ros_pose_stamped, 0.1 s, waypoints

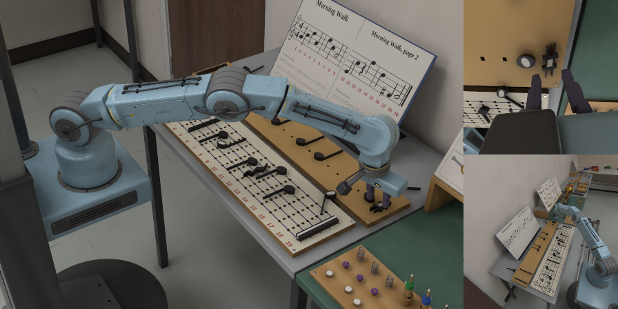R 573 -504 41, 14 3 -99, 23 -97 0, 31. Base. Camera -312 -1283 1038, 42 67 -61, 84 -54 -1
pose: {position: {x: 0.5732, y: -0.5042, z: 0.0409}, orientation: {x: -0.991, y: -0.116, z: -0.073, w: 0.006}}
gripper: {position: 0.0310}
base: {forward: 0.0000, left: 0.0000, turn_left: 0.000}

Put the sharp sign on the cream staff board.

pose: {position: {x: 0.5719, y: -0.5045, z: 0.0258}, orientation: {x: -0.992, y: -0.105, z: -0.071, w: 0.004}}
base: {forward: 0.0000, left: 0.0005, turn_left: 0.000}
